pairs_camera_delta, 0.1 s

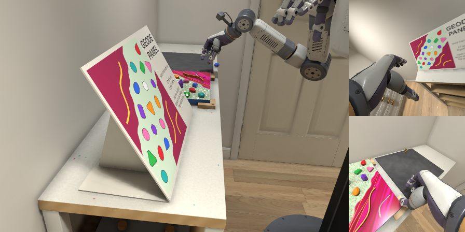R 137 -244 1217, -41 87 27, -41 -44 80, 24, tips 15 20 124, 15 74 126, 6 43 74, -10 40 66, -21 39 60. L 248 -176 566, -34 89 30, 86 15 49, 96, tips 15 12 123, 21 -106 124, 4 -106 125, -13 -107 122, -28 -104 102. Base. Camera 1257, 2 -89 -45

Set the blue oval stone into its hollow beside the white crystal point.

R: position x=+28 y=-22 z=+47 rotation rx=-1.6 ry=+13.4 rz=+13.2 grip=-1 thumb thumb_x=+0 thumb_y=+0 thumb_z=+0 index index_x=+0 index_y=+0 index_z=+0 middle middle_x=+0 middle_y=+0 middle_z=+0 ring ring_x=+0 ring_y=+0 ring_z=-1 little little_x=+1 little_y=+0 little_z=+0 | L: position x=+0 y=+0 z=+0 | base forward=+0 left=+0 turn_left=+0.0
